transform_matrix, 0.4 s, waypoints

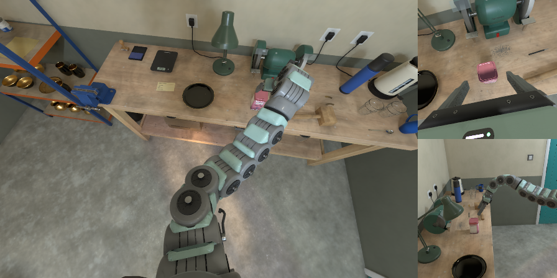R 823 -221 1085, 50 0 -87, 0 -100 0, 102. Camera 275 9 1683, 36 6 -93, 16 -99 0
matrix: 0.866 0.005 0.501 0.823 0.006 -1.000 -0.001 -0.221 0.501 0.004 -0.866 1.085; gripper: 0.102

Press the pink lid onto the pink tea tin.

matrix: 0.870 0.010 0.493 0.816 0.006 -1.000 0.008 -0.219 0.493 -0.004 -0.870 1.096
